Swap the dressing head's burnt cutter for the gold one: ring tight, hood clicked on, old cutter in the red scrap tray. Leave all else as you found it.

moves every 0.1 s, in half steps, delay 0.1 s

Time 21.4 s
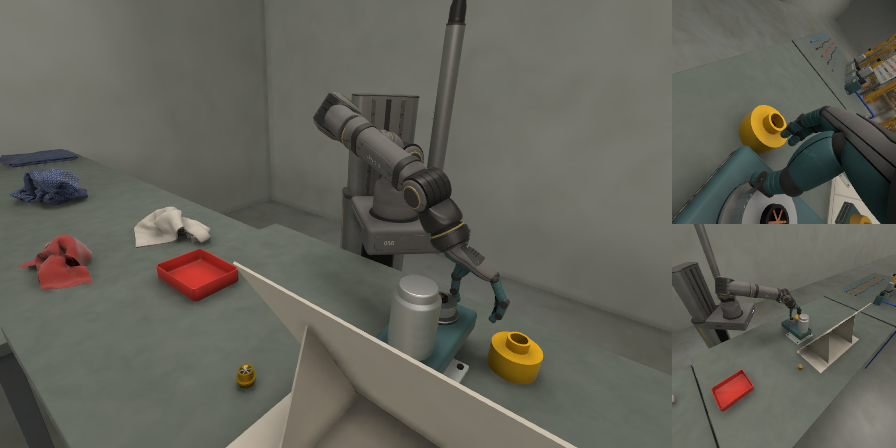C523 R561591379499600500579500438057t524509605i518579605m503578605e501522459

R447502474t493488499
R460502453t489492499
R486500442
R512498438t487503501
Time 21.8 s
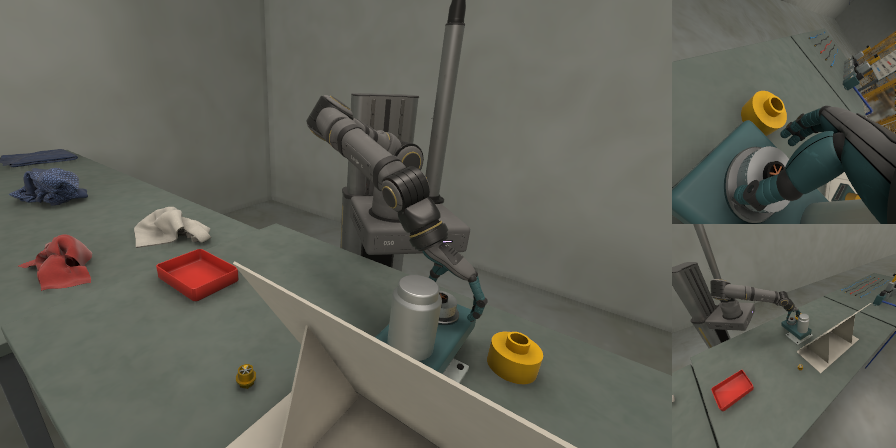C523 R552592376500600500578500438076t524490602i518579605m503578605e499526458

R540498451t489508502
R559500470t493511502
R564500500t500511502
R559500524t506511502
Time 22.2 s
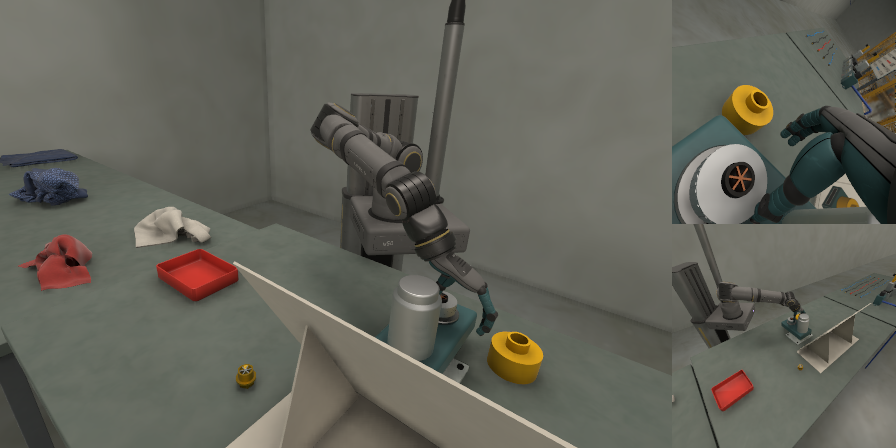C523 R557591369500600500579500439072t502494602i518579605m503578605e504527452

R540500547t511509502
R520502561t516504502
R490502562t518496501e475482545
R464504553t514489500e466494547
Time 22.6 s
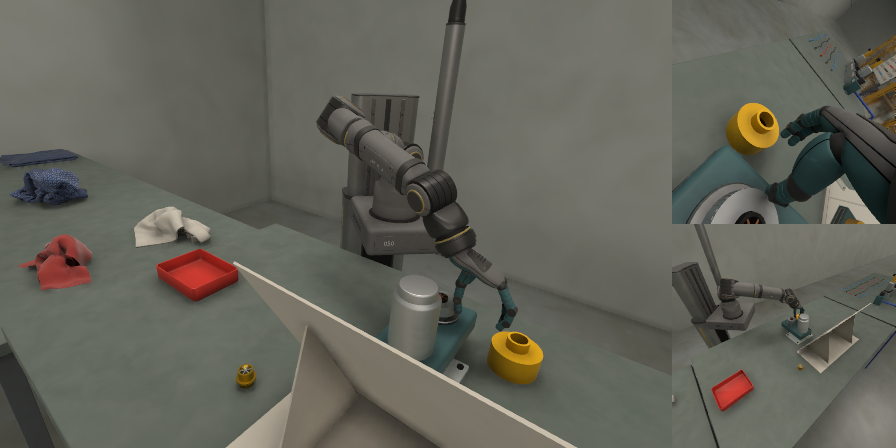C523 R564591375499600499579500439052t509514604i518579605m503578605e504522455

R443504528t508485500e465508539
R436504504t501483499
R443502476t497485499
R457502455t490490499
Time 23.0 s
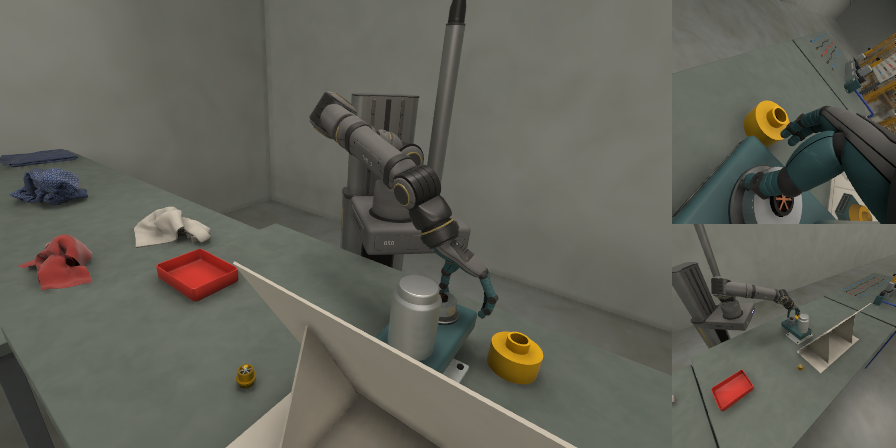C523 R556591380500600500579500438066t527500604i518579605m503578605e499524461

R482500441t491496500
R508500438t489502501
R538498449t491507502
R559500468t491511502
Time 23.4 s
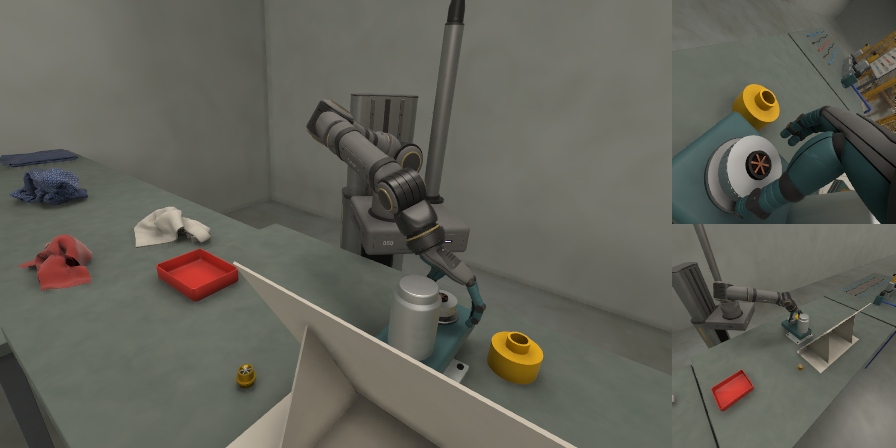C523 R552591372500600500579500438078t514488602i518579605m503578605e501528455

R566500496t498512502
R559500522t504511502
R543500545t510509502
R522500561t515504502
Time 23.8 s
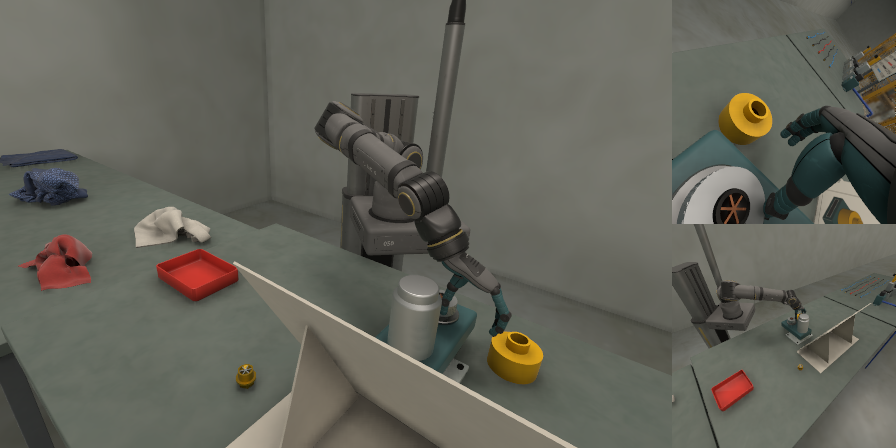C523 R561591370499600499579500439063t498504603i518579605m503578605e505525452

R494502564t518497501
R466504555t516489501e466492547
R445506532t509485500e463508541
R436504510t502483499
